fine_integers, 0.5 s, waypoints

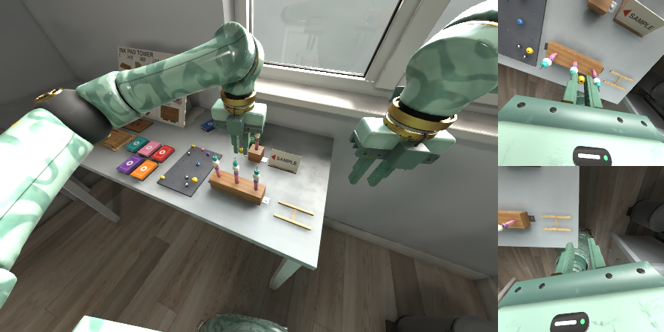R 439 -188 212, 0 0 -100, 0 -100 0, 26. L 525 77 181, 1 0 -100, -8 -100 0, 14. Base. Camera 205 11 475, 66 9 -74, 14 -99 0
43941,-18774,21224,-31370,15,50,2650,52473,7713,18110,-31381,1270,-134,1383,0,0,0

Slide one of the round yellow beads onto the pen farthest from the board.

43959,-18777,21208,-31363,15,48,2650,49762,3078,18047,-31436,1283,-91,948,-1,3,2
